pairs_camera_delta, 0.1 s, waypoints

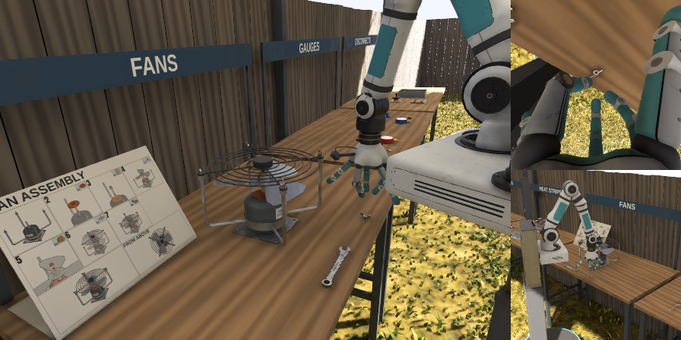R 330 61 1020, 6 94 35, 77 -27 58, 29, tips 0 -22 147, 111 -36 131, 13 18 147, -13 19 147, -112 -37 129. Base. Camera 526, -6 -94 -35

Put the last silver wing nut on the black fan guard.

position x=+2 y=+36 z=+13 rotation rx=+0.2 ry=-2.3 rz=-0.6 grip=+1 thumb thumb_x=+0 thumb_y=+0 thumb_z=+0 index index_x=+3 index_y=-1 index_z=-3 middle middle_x=+0 middle_y=+0 middle_z=+0 ring ring_x=+0 ring_y=+0 ring_z=+0 little little_x=+0 little_y=+0 little_z=+0
